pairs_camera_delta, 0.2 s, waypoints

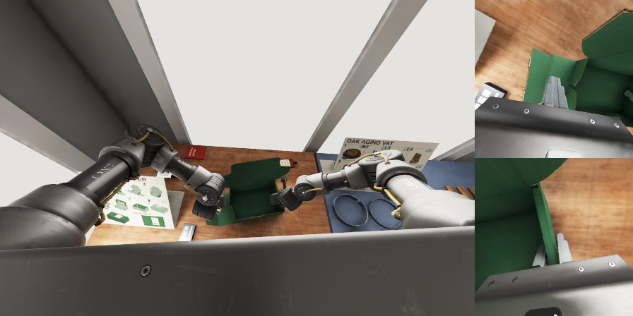R 207 205 851, -2 20 98, 98 -18 6, 15. L -103 201 741, 1 18 98, 98 -19 3, 0. Base. Camera 848, 0 -54 -84

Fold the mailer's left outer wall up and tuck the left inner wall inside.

R: position x=+0 y=+2 z=+1 rotation rx=+0.9 ry=-0.1 rz=+0.1 grip=-7 | L: position x=-41 y=+6 z=+2 rotation rx=+0.5 ry=+2.9 rz=-1.9 grip=+1
